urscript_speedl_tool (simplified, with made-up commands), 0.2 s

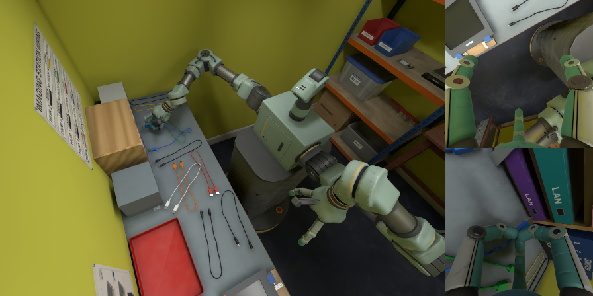R -320 872 722, -67 71 -20, -65 -44 62, 2, tips 0 -11 133, 5 3 130, -8 7 131. L 315 588 172, 0 100 0, -50 0 87, 142, tips 0 82 147, 71 -41 147, -71 -41 147. Base. Camera 1714, 7 82 56, 100 -9 0

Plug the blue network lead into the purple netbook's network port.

right: speedl(in_tool([0.002, 0.004, 0.005, 0.00, 0.00, 0.00]), a=5)
right: rq_move(255)
right: set_thumb([0.000, 0.000, 0.000])
right: set_index([0.000, 0.000, 0.000])
right: set_middle([0.000, 0.000, 0.000])
left: speedl(in_tool([0.000, 0.000, 0.000, 0.00, 0.00, 0.00]), a=5)
left: rq_move(0)
left: set_thumb([0.000, 0.000, 0.000])
left: set_index([0.000, 0.000, 0.000])
left: set_middle([0.000, 0.000, 0.000])
set_base([0.000, 0.000, 0.00])
